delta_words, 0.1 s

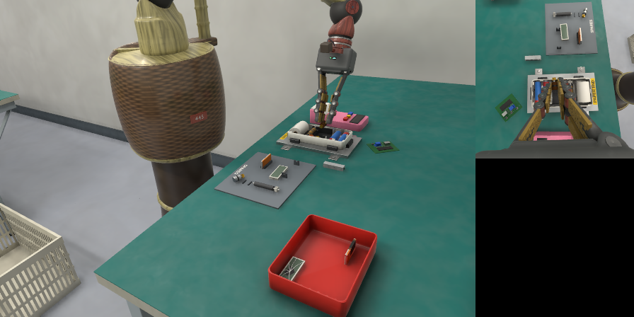R 202 394 920, -25 90 -36, -83 -1 55, 13. Base. Camera 482, -4 48 88, 100 9 0

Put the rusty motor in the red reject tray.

R left 11 up 25 near 36 tipaway 0 close 4 B500500500
